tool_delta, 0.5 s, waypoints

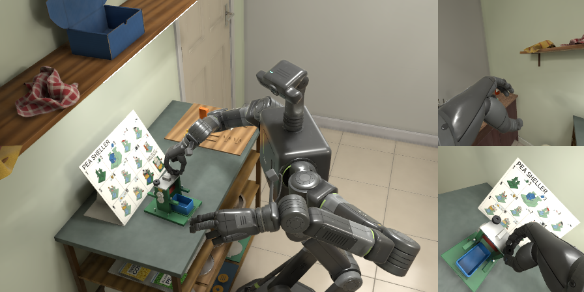R -210 1214 1481, 0 100 -1, -98 0 21, 18, tips 14 31 124, 23 64 125, 7 64 125, -10 43 56, -22 42 51. L -62 874 848, -67 66 35, 73 50 47, 61, tips 15 -8 124, 24 -85 125, 6 -85 125, -10 -40 66, -21 -39 59. Base. Camera 1382, -2 59 80, 100 3 0

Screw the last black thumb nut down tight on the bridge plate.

R501500500500499556485t504514496i499494499m499492497r500500500l500500500 L501501500500500500501t500500500i500500500m500500500r500500500l500500500 B500500500
